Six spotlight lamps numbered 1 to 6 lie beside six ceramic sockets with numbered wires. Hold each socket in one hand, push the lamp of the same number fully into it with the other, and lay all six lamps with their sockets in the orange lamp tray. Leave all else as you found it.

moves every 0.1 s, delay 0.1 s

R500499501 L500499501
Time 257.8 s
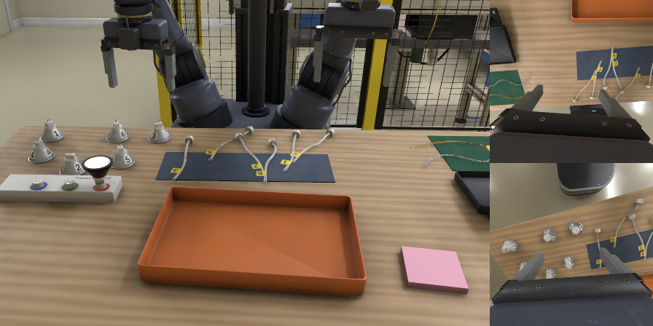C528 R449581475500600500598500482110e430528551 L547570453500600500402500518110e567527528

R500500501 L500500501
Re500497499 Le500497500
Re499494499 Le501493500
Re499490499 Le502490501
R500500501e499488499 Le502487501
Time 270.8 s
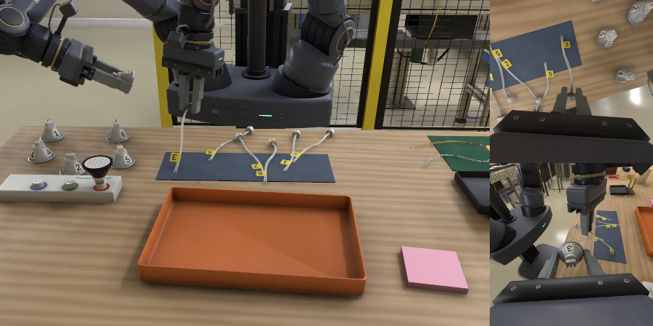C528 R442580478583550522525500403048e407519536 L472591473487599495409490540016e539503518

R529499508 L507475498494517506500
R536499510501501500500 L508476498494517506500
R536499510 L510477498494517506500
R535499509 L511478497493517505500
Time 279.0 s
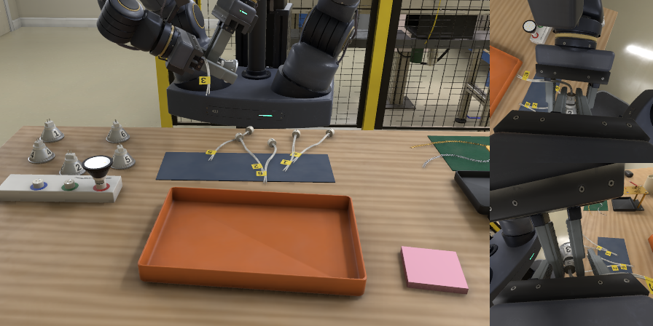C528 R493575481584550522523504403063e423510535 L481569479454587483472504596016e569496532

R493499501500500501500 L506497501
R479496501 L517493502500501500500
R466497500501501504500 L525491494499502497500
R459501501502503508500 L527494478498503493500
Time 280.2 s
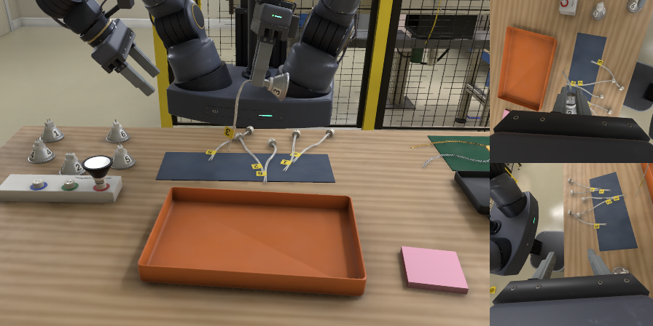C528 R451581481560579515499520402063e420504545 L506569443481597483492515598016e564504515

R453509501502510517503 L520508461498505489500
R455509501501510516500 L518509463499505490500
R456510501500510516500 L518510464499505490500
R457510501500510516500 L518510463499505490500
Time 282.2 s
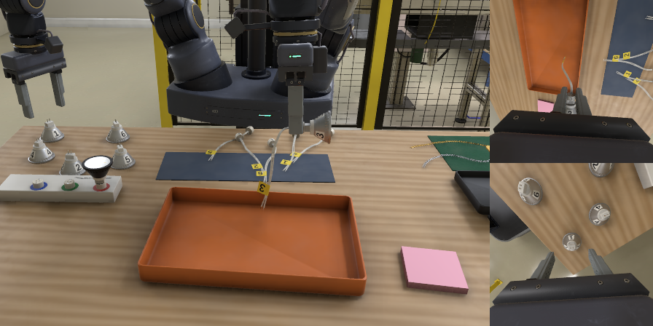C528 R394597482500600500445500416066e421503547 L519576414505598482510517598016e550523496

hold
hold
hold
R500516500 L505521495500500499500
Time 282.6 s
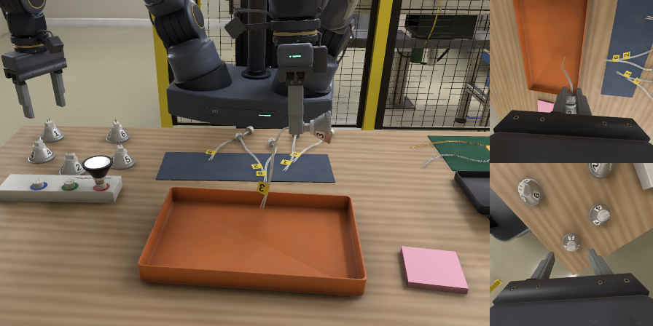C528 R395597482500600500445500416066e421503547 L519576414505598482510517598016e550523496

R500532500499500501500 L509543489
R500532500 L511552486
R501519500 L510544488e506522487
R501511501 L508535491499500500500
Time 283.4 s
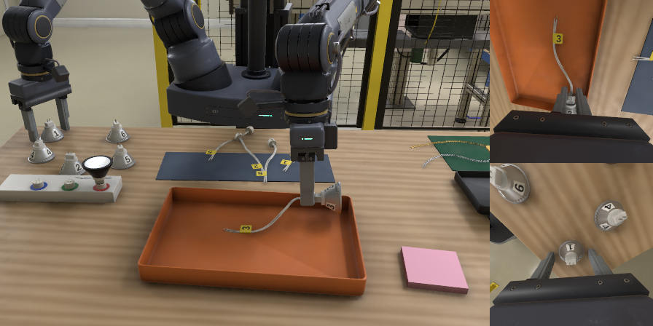C528 R395611482500600499445499416066e419507542 L525604406506598482510517598016e552535488

hold
L501499501
R501500501500501500460 L500500501500500500511
R501500501500501500460
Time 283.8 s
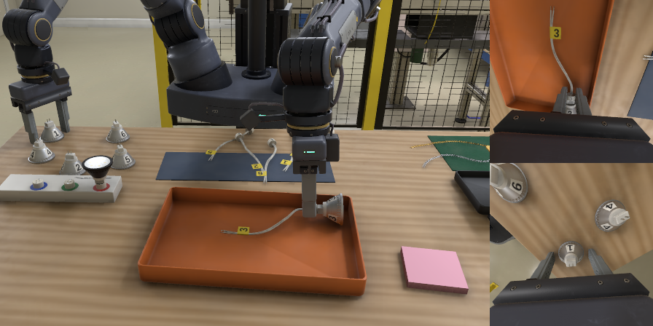C528 R395612482500600500445500416066e419507541 L525607405506598482510517598016e552537488

R501500501500500500460
R500500501500500500460
R500500500500500500490
R500500500500500501490
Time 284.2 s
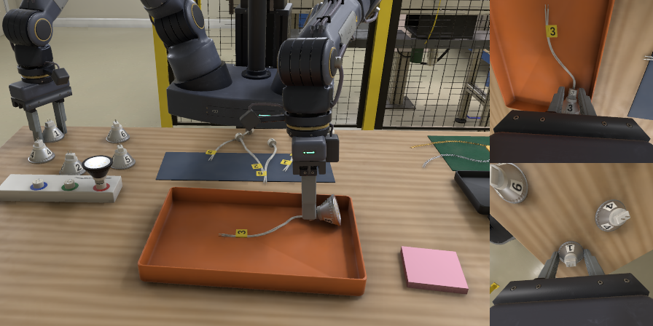C528 R395612482500600500445500417048e419507541 L525607405506598482510517598027e551538487

R501497501500500500490 L501496502
R504483501500499499500 L500480503
R509467502500497496500 L499463506
R522463503501493491500 L499460512500497501500
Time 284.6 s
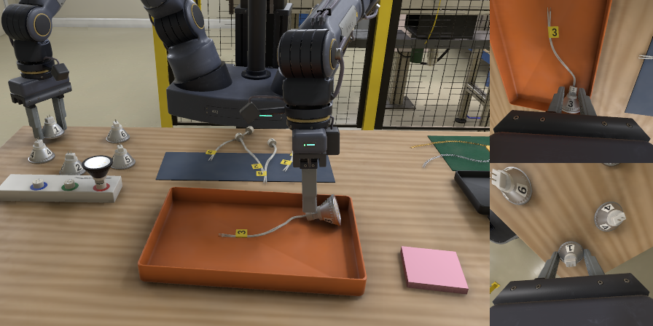C528 R396607482501600500446500416048e420506542 L525602405506598482510517598027e552536488

R533468504503489487500 L500468518500493502500
R538476504503488486500 L501482525501488502500
R541481504502488484500 L501491532502484503500
R544486504501488484500 L501496537502481504500
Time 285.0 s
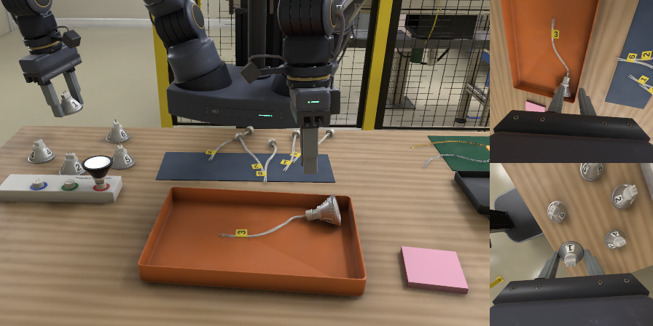C528 R409595483518598504460512409048e420503547 L525591414505598484497517599027e554526494

R545489505500488484500 L502497537501480504500
R547491505500488484500 L502498538502480504500
R546491505500489483500 L502498538502481503500
R546491504499489483500 L501498537502481503500
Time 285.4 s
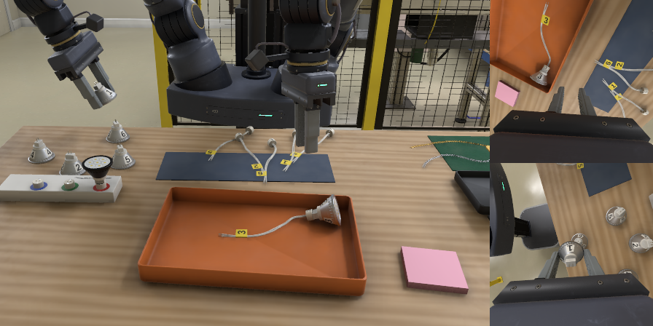C528 R428591485540591510480519404048e420503548 L526590429504599487468514594027e560515503

R545491504498490483500 L501497537502481503500
R546491505497490483500 L501498538503480503500
R546490505497490483500 L501498538503480503503
R545490504496491483500 L501499537502481503500
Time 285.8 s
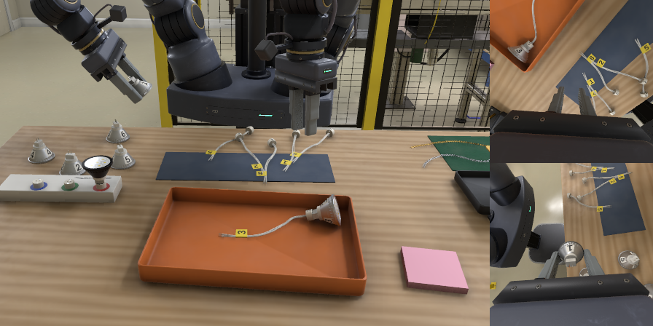C528 R448587486559579515500518402048e419504547 L526590445503600491442509581027e563506513

R545490505496491483500e494507494 L502500536502481502500
R545490505495492483500 L501502535503481502500
R544490504495492483500 L501504533503482502500
R544490504494493483500 L502507532502483502500
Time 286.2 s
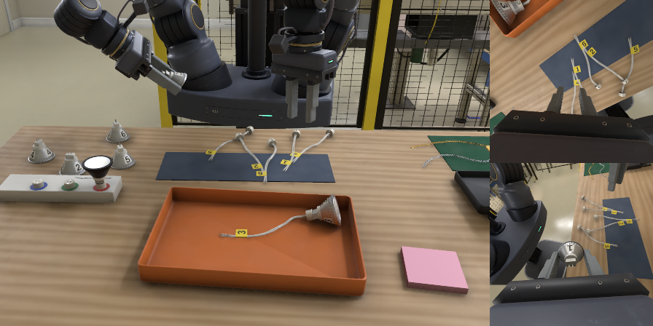C528 R467583488574564519517510402048e417506545 L527590460502600495421505561030e566500522

R541490504495494483500 L501509531502483501500
R526493503497496489500 L501510531502483501500
R509497501 L501510530502483501500
R501499501499500499500 L501510531503484501500
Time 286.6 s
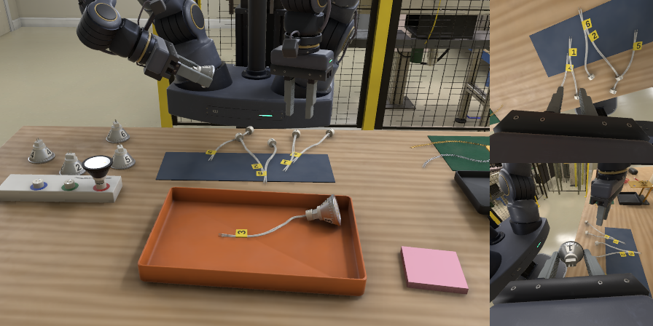C528 R480580488583551522525501403048e416509541 L527594471501600497410502543030e567497528

L501509528502485501500
L501506518501490501500
L501502507
hold
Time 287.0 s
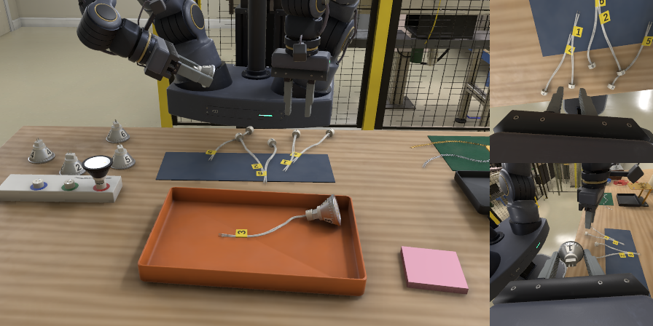C528 R480580488584550521525499403048e416509541 L527598482500600500403500523030e568495533

hold
L500499501
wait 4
L499516501
L499530501500499500500
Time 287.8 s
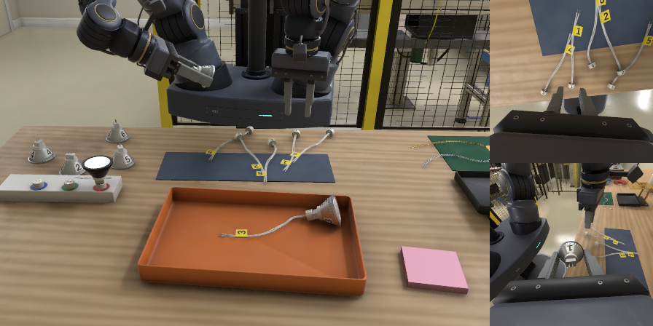C528 R480580488584550521525500403048e416509541 L527598482500600500403500523030e568495533

R500500501 L499529501e494508480
L500518501
L501512501
L500511501
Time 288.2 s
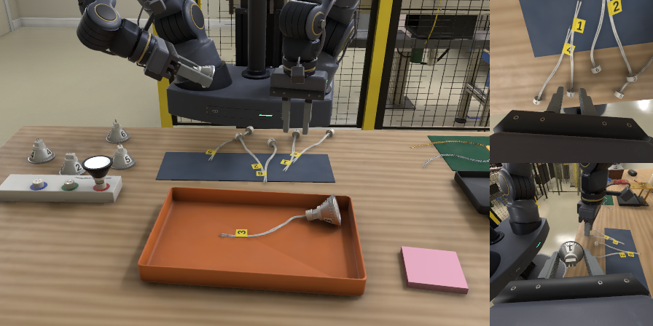C528 R480580488584550521525500403048e416509541 L527608482500600500403500523030e566498526

L500507501
hold
R500499501
L500499501500500500470
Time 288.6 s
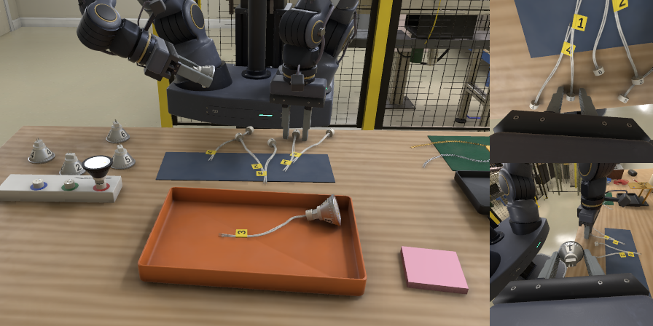C528 R480580489584550521525500403048e416509541 L527612482500600500403500523030e565499524

hold
hold
hold
hold
hold
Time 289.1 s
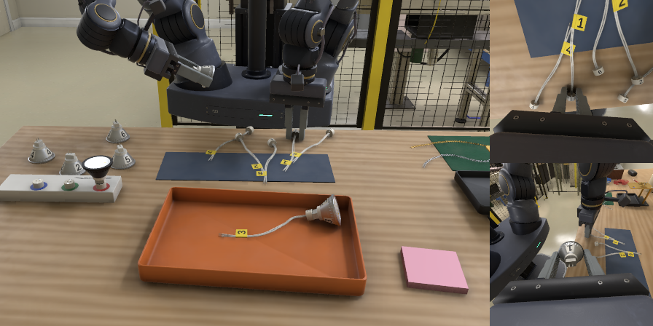C528 R480580489584550521525500403048e416509541 L527611482500600500403500523017e565499524

L501497500
L500484500500501500500
L498470500499504501500
L493464499498509504500
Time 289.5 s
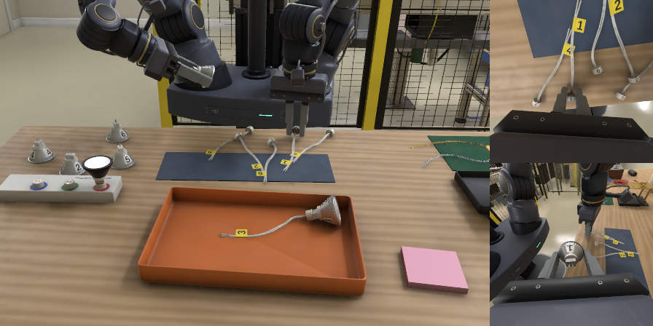C528 R480580488584550521525500403048e416509541 L527607481500600500403500524016e566498525

L489464497498514507500
L488466496497517508500
L486465495496518508500
L485467495496518507500
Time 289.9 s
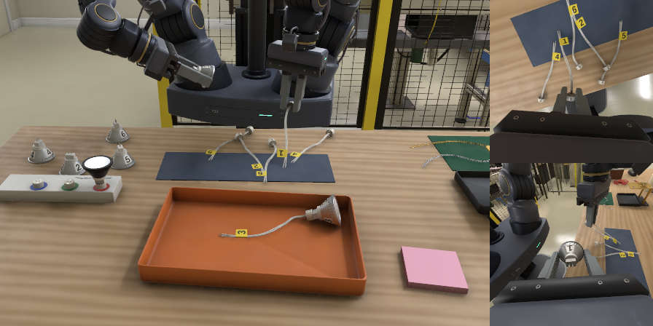C528 R480580488584550521525500403048e416509541 L522592480490599497410492544016e571495534

L483469495495518507500
L480472494494518507500
L478474493494517507500
L475476491494516507500
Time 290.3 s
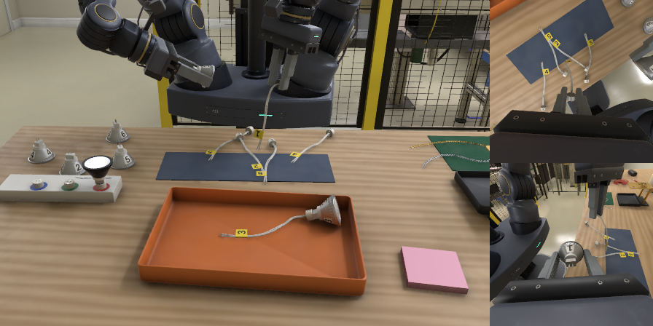C528 R480580489584550521525500403048e416509541 L515580477479598494426488566016e574495537

R501499501 L474478490494516507500
R504499502 L472479490493516507500
R508499503 L472479491492516506500
R511499504 L472479491491516506500
